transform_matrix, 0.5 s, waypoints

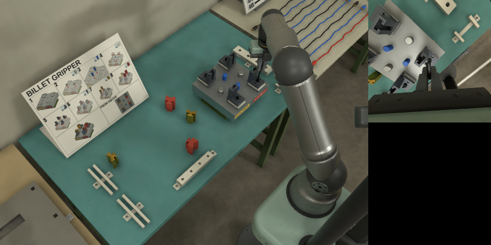R 465 -236 200, 0 0 -100, -68 -74 0, 6. Base. Camera -17 663 1251, 40 -40 -82, -71 -71 0
matrix: 0.736 -0.678 0.001 0.465 -0.677 -0.736 -0.004 -0.236 0.003 0.002 -1.000 0.200; gripper: 0.006
base: 0.000 0.000 0.000

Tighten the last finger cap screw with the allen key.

matrix: 0.907 0.421 0.003 0.465 0.421 -0.907 0.000 -0.234 0.002 0.002 -1.000 0.199; gripper: 0.000
